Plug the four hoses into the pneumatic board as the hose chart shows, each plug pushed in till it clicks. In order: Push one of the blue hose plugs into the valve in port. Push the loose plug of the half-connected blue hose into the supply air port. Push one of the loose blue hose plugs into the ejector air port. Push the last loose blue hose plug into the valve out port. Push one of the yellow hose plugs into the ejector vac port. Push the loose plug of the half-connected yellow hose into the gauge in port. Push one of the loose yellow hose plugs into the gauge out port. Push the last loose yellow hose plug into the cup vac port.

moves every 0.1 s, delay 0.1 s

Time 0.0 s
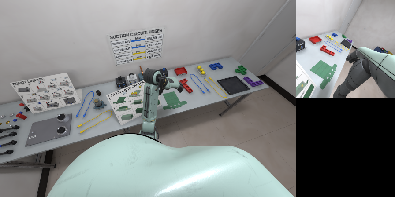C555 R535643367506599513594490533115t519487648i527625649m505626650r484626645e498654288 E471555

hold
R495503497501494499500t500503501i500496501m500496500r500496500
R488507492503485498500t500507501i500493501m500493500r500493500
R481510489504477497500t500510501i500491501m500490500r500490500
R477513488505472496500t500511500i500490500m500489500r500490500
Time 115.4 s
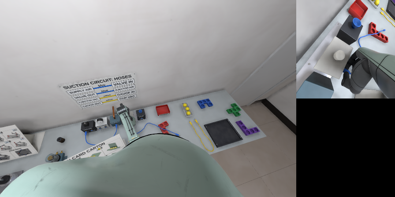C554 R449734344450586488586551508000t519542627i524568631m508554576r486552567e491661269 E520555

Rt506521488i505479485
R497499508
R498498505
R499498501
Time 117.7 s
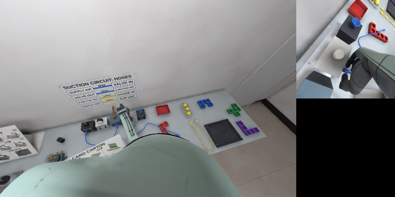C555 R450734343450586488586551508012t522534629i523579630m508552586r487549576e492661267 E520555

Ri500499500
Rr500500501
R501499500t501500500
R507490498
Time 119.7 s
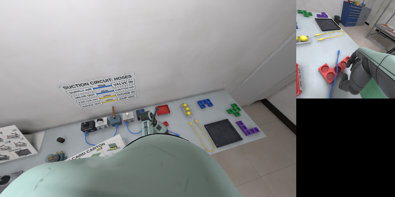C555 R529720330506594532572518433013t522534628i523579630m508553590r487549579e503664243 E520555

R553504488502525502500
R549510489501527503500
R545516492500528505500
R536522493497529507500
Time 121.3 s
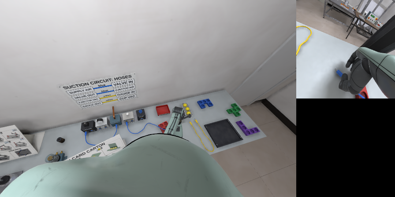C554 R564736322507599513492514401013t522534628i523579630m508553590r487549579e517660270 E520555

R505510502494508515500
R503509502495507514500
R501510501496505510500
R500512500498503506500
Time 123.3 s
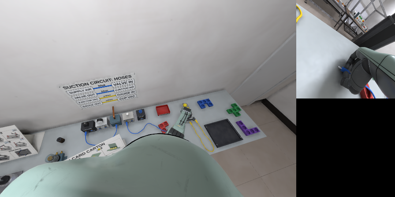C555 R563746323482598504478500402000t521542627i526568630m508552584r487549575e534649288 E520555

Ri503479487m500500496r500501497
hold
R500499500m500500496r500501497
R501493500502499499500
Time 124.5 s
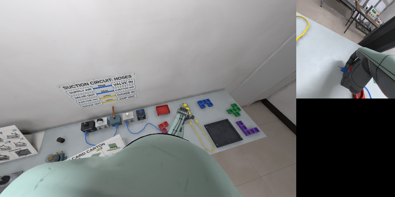C555 R562735323498597523490523403000t521542627i525567631m508553576r486551568e519660269 E520555

R489476500511493487500
R488473500511493487500
R485466501510491486500
R482460502509490485500
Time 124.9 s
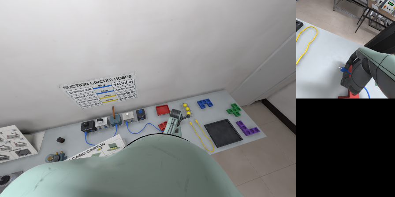C555 R558723324514591539507538408000t521542627i525568631m508553576r486551568e509664254 E520555

R478455504508488484500
R474451505507485483500
R470452507505482484500
R467456510503480485500
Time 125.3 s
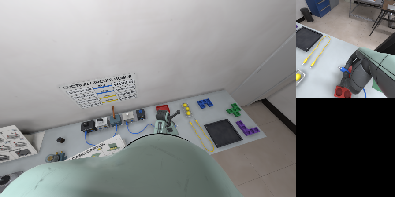C555 R548702326525581553536543417000t521542627i525568631m508553576r486551568e503664240 E520555

R465460513501478486500
R462465514500476487500
R459468514499475487500
R457471515498474487500
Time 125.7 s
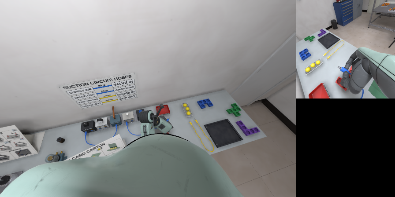C555 R532684332522575562569532435000t521542628i525568631m508553576r486551568e504664235 E520555

R455473516498473487500t506521489i504479486m500501499r500501499
R452474516497472487500
R448475516497472487500
R446476516497472488500
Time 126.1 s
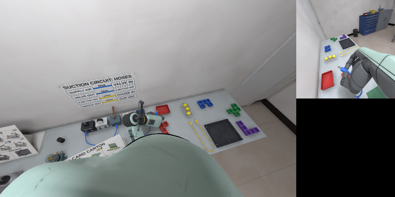C555 R511672338512575565594513468000t522541628i525567631m508554575r486552567e506664236 E520555

R445477515496473490500
R445478514496474491500
R444479512496474493500
R443480510496475495500
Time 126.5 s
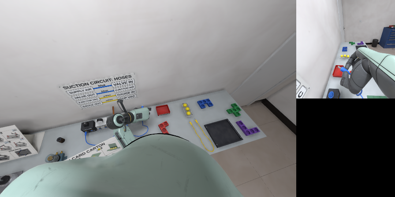C555 R487662344499578563600497506000t522541628i525567631m508554575r486552567e504664243 E520555

R442481508497476497500
R441483504499478500500
R441486500499480503500
R442491494500484506500
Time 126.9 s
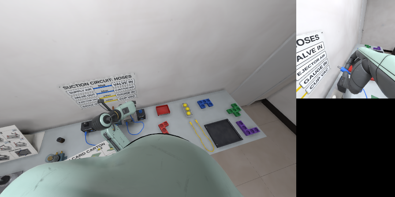C555 R461654346481580557592494539000t523541628i525567631m508554575r486552567e496664250 E520555

R442497488500488511500
R444505480499494516500
R448512474497500520500
R451520470495504522500
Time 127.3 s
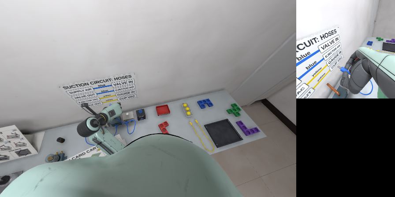C555 R436654340460575553586510550000t523541628i525567631m508554575r486552567e490663253 E520555

R453525469493506523500
R455529469490508522500
R456532471487509520500
R457536474484509517500
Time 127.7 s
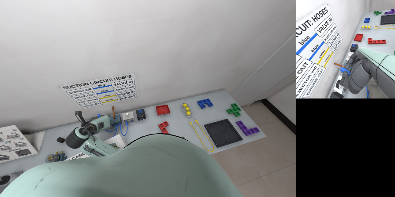C555 R415665326443564551582543537000t523541628i525567631m508554575r486552567e488663251 E520555

R457539477483509514500
R459542481482508510500
R462545484482505506500
R466549488483501501500
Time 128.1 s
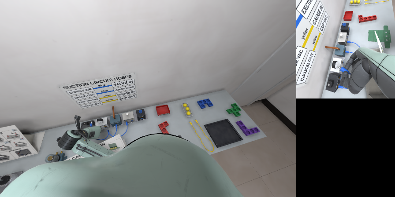C555 R396682317438565544576564514000t523541628i525567631m508554575r486552567e482662252 E520555

R471551491484497496500
R477551495486492493500
R482550498488489492500
R486546500489488492500
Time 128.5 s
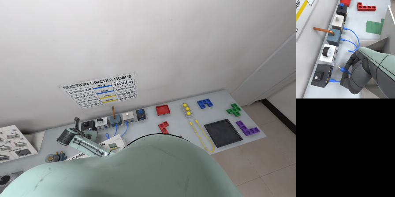C555 R384705313441576526580560505000t523541628i525567631m508554575r486552567e472658257 E520555

R488542501491488492500
R490540502492488492500
R491536503492488493500
R491532504493489495500
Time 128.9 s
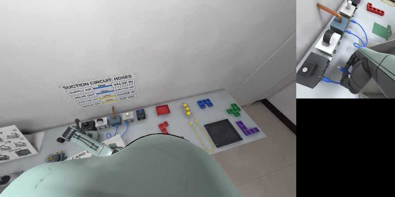C555 R379724312448585505585551513000t523541628i525567631m508554575r486552567e462654263 E520555

R494525507495493496500
R496518510498497498500
R498510508
R500503503500500500500
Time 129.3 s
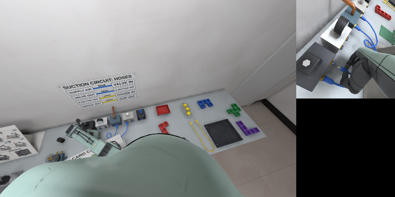C555 R377735315452587495586548518000t523541628i525567631m508554575r486552567e453647269 E520555

hold
hold
hold
hold
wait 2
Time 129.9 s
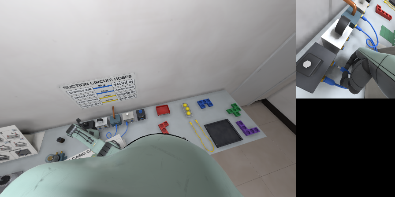C555 R377735316452587495586548518000t523541628i525567631m508554575r486552567e452646270 E520555

hold
hold
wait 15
Ri505479485
hold
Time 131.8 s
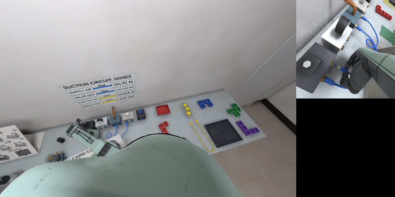C555 R377735316452587495586548518000t523541628i525567631m508554575r486552567e452646270 E520555

hold
hold
hold
hold
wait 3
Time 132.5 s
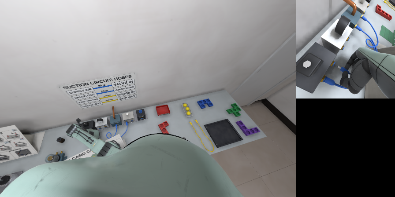C555 R377735316452587495586548518000t524541628i525567630m508554575r486552567e452646270 E520555

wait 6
Rt503521490
hold
hold
hold
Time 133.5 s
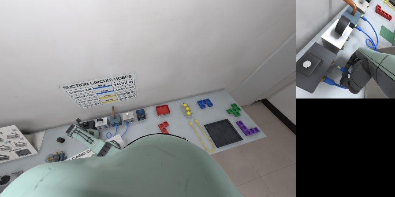C555 R377735316452587495586548518000t524541628i525567631m508554575r486552567e452646270 E520555

hold
R499499502502500501500
R499499504504500501500
R499499504505500501500
R499499504505500501500
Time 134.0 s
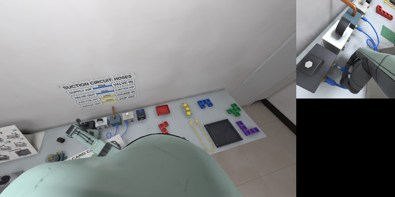C555 R377734317451587499585548520000t524541628i525567631m508554575r486552567e453647269 E520555

R499499502503500501500
hold
hold
hold
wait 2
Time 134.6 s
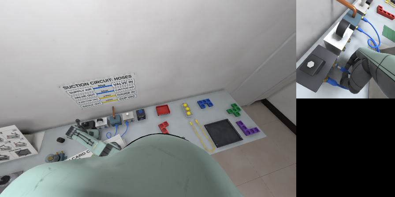C555 R376734318450587502585548522000t524541628i525567631m508554575r486552567e454648268 E520555

hold
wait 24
R501500500501500500500
R501500500502501500500
R500500501
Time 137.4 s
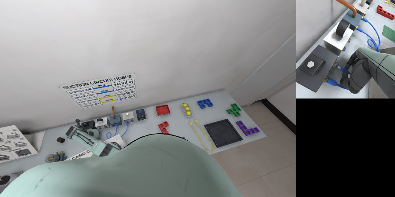C555 R376734318450587502585548522000t524541628i525567631m508554575r486552567e454648268 E520555

R499500503
R499500503
R500500503
R500500504t502520489i505479484
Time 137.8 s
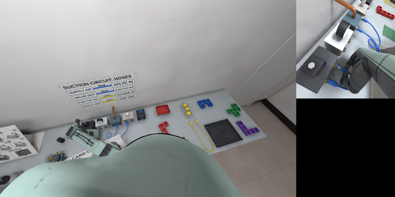C555 R376734319450587504585548522000t524542628i525567631m508554575r486552567e453648268 E520555

R499499505
R499499505
R499500505
hold
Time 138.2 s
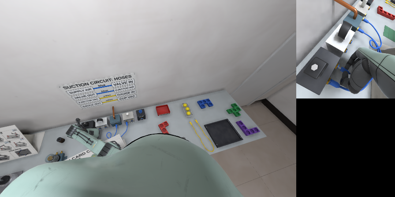C555 R376734321450587504585548522000t523542628i525567631m508554575r486552567e452647270 E520555

hold
hold
hold
R499500504
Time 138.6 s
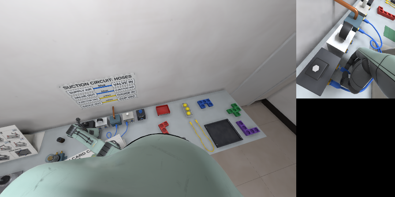C555 R376734321450587504585548522000t523542628i525567630m508554575r486552567e452646270 E520555

R498500506
R497499507
R497499509
R497499509501500501500
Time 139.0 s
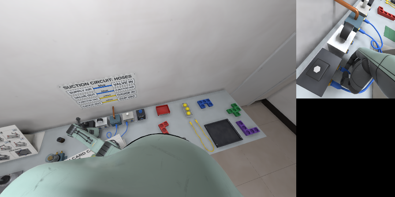C554 R375735323450587504585548522000t522542628i525567630m508554575r486552567e451646271 E520555

R496499510
R497499509
R497499509
R496499509t504521488i505479486
